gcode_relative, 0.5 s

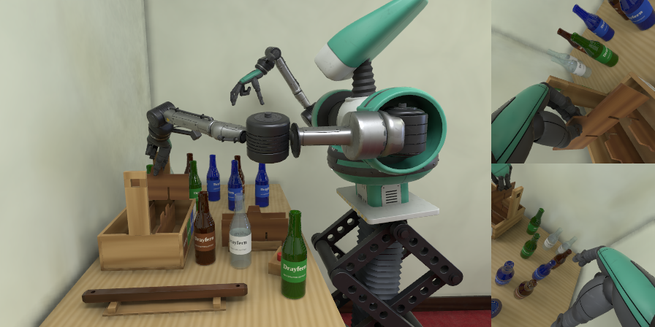R 362 -437 1200, 0 0 -100, 100 0 0, 96, tips 15 -12 123, 23 106 124, 6 106 125, -10 40 66, -21 39 60. L 663 -79 1000, 34 -4 -94, 0 100 -4, 0, tips 15 -39 124, 24 -53 125, 6 -53 125, -10 -43 56, -22 -42 51. Base. Camera 411 916 1238, -3 -98 -21, -100 3 -1

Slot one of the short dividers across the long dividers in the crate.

T2 G91 G1 X-2.2 Y0.3 Z-13.0 A-2.1 B-2.9 C-0.8 S0.0
